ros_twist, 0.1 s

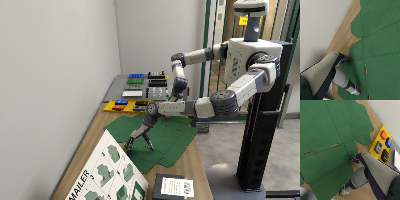R 463 -30 883, -34 -6 -94, 94 -13 -33, 96, tips 15 -12 123, 20 105 124, 3 108 125, -13 107 122, -28 104 102. L 689 289 869, -9 32 -94, -99 6 12, 96, tips 15 12 123, 20 -107 124, 4 -106 125, -13 -107 122, -28 -104 102. Base. Camera 678 1128 1528, -5 -91 -42, -100 7 -3

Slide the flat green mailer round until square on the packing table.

right_twist: {linear: {x: -0.028, y: -0.048, z: -0.003}, angular: {x: 0.00, y: 0.00, z: 0.00}}
right_gripper: {position: 0.096}
right_thumb: {thumb_x: 0.000, thumb_y: 0.000, thumb_z: 0.000}
right_index: {index_x: 0.000, index_y: 0.000, index_z: 0.000}
right_middle: {middle_x: 0.010, middle_y: -0.001, middle_z: 0.004}
right_ring: {ring_x: 0.000, ring_y: 0.000, ring_z: 0.000}
right_little: {little_x: 0.000, little_y: 0.000, little_z: 0.000}
left_twist: {linear: {x: -0.140, y: 0.022, z: 0.007}, angular: {x: -0.03, y: 0.11, z: 0.05}}
left_gripper: {position: 0.096}
left_thumb: {thumb_x: 0.000, thumb_y: 0.000, thumb_z: 0.000}
left_index: {index_x: 0.000, index_y: 0.000, index_z: 0.000}
left_middle: {middle_x: 0.000, middle_y: 0.000, middle_z: 0.000}
left_ring: {ring_x: 0.000, ring_y: 0.000, ring_z: 0.000}
left_little: {little_x: 0.000, little_y: 0.000, little_z: 0.000}
cmd_vel: {linear: {x: 0.000, y: 0.000}, angular: {z: 0.00}}
